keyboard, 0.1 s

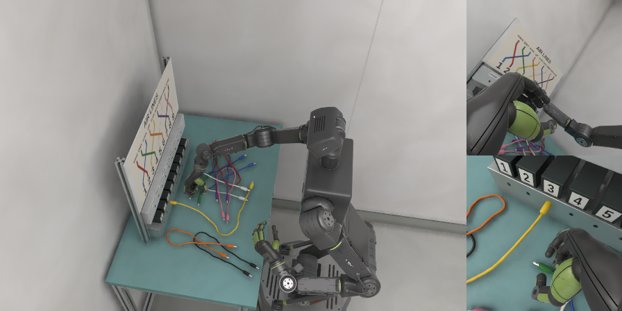R -188 1697 1170, 33 82 -46, -93 37 -2, 17, tips 17 24 106, 17 69 107, 6 43 74, -10 40 66, -22 39 60. L 114 1495 884, 11 -7 99, 86 51 -6, 29, tips 15 -25 125, 21 -69 125, 4 -69 125, -12 -69 122, -27 -71 109. Base. Camera 1746, -1 77 64, 100 2 0

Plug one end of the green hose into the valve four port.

R> f3 w2 i1 e1 j2
